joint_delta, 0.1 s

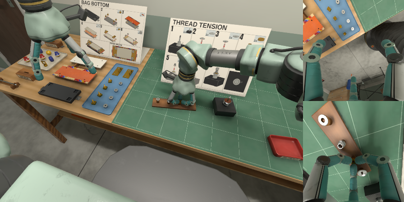R joints 95 2 -110 74 -104 85 -87, 531 38 828, 0 0 -100, 67 -74 0, 10, tips 0 -13 133, 12 6 133, -12 7 132. L joints 126 71 -97 116 -121 139 -95, 360 379 1070, 0 0 -100, 0 -100 0, 142, tips 0 82 147, 71 -41 147, -71 -41 147. Torso joints 302. Base. Camera 99 27 1332, 60 20 -77, 32 -95 0

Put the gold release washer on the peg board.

R518504505506509513493506t500496500i503502500m497502500 B500500500
